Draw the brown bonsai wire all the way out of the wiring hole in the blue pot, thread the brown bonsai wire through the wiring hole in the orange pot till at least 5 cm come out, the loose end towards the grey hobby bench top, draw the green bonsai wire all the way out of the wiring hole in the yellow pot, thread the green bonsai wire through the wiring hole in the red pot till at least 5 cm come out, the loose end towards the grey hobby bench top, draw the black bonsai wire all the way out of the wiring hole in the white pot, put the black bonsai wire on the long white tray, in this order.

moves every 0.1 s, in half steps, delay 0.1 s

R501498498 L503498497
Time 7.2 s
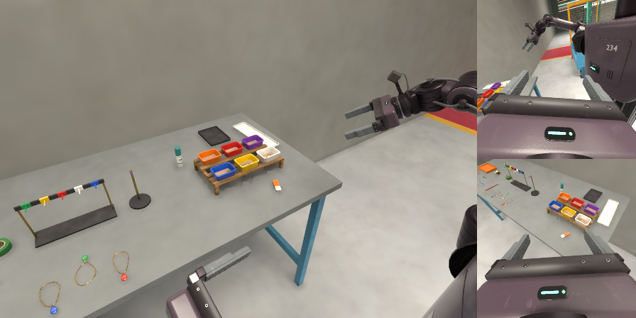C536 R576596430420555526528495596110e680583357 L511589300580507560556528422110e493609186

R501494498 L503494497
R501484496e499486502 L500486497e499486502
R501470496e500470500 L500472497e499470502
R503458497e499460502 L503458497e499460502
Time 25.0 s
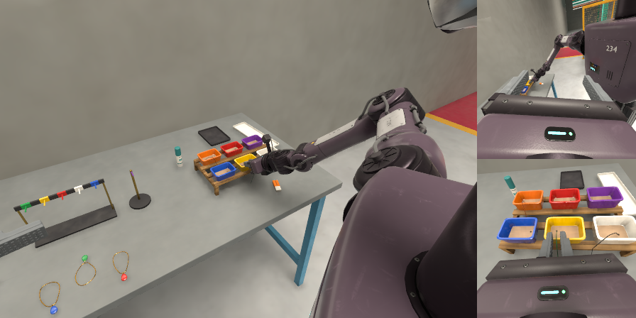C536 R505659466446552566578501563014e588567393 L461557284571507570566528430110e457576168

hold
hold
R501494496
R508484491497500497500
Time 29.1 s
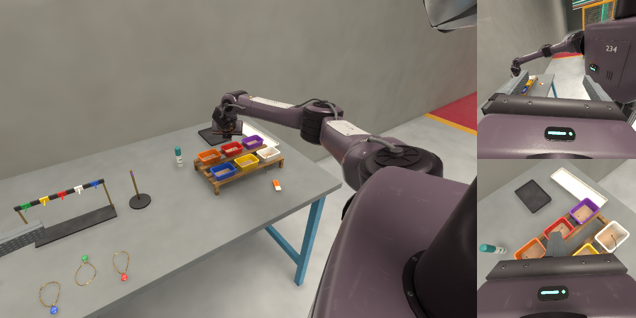C536 R486640488503571570600500496000e548577397 L460557284571507570566528430110e458576168

R504510501502502501500
R509510502504506508500
R512512502506508515500
R517516501508512522500
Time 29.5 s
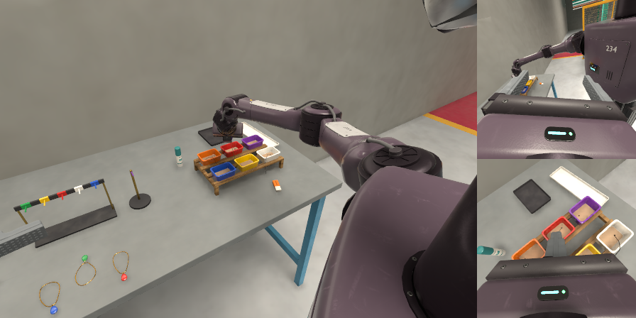C536 R487643490503570571600502494000e549578397 L460557284571507570566528430110e458576168

R517520501509516526500
R516522503512512523500
R510526503513506516500
R509528505512500507500
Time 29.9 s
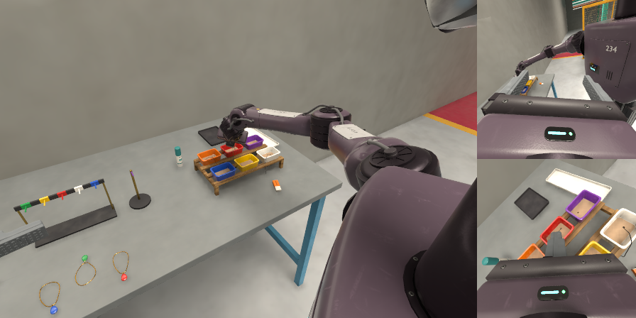C536 R490648491498565576597520485000e555581397 L461557284571507570566528430110e458576168

R505528507512494502500
R505528509513490500500
R505524509513490500500
R504518508510492501500
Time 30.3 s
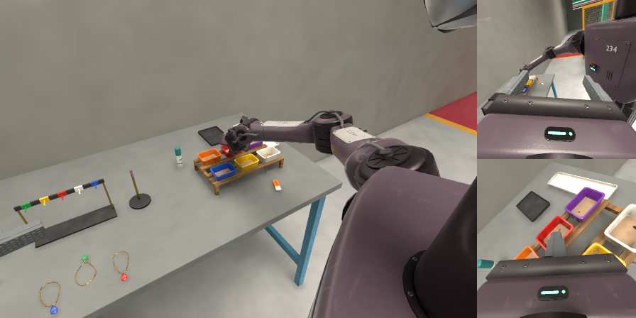C536 R491655493493558581597524490000e557583397 L460557284571507570566528430110e457576168

R502514504507494501500
R502506501
hold
hold
